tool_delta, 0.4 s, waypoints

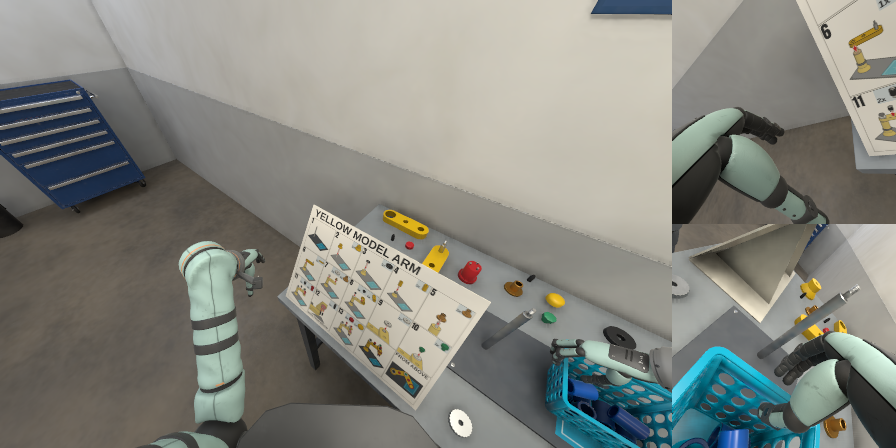R 462 512 117, 0 100 0, -68 0 73, 32, tips 13 18 104, 18 62 105, 4 62 105. L -212 506 328, 0 100 0, -3 0 -100, 81, tips 13 10 103, 18 -89 104, 3 -90 105. Base. Head 2 40. Camera 631, 0 70 72, 100 0 0

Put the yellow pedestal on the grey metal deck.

R493515430500501502535t500480500i500519500m500519500 L500501500500500500500 B500500500
